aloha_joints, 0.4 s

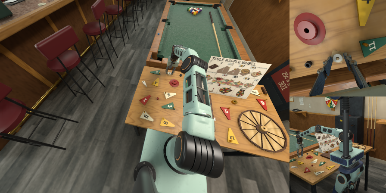R joints 1 82 22 36 -27 57 13, 755 74 26, 15 0 -99, -3 100 0, 46. Torso joints 430. Base. Camera -14 151 750, 50 12 -86, 24 -97 0
[0.011, 1.426, 0.389, 0.637, -0.470, 0.986, 0.231, 0.33, 0.430, 0.000, 0.000, 0.000]

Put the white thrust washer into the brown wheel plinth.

[0.013, 1.419, 0.389, 0.646, -0.470, 0.985, 0.232, 0.33, 0.429, 0.000, 0.000, 0.000]
